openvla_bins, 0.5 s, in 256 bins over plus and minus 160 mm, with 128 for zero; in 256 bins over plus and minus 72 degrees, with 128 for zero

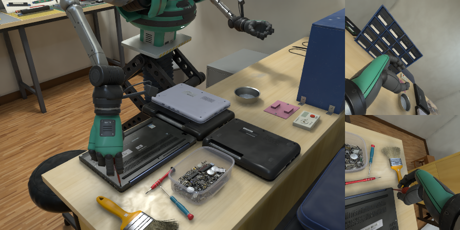R -140 126 765, -8 74 67, 9 68 -73, 9, tips 15 33 124, 25 59 125, 5 57 125, -10 44 56, -22 42 50. L 373 -357 1317, -19 52 -83, -98 -5 20, 42, tips 15 -18 124, 23 -75 126, 6 -75 125, -10 -40 66, -21 -39 60. Base. Camera 584, -2 -86 -51

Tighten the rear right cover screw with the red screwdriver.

129 128 129 129 157 146 2 128 128 128 127 127 128 128 128 128 128 128 128 128 128 128 128 128 128 128 128 128 112 128 128 128 128 128 128 128 128 128 128 128 128 128 128 128 128 128 128
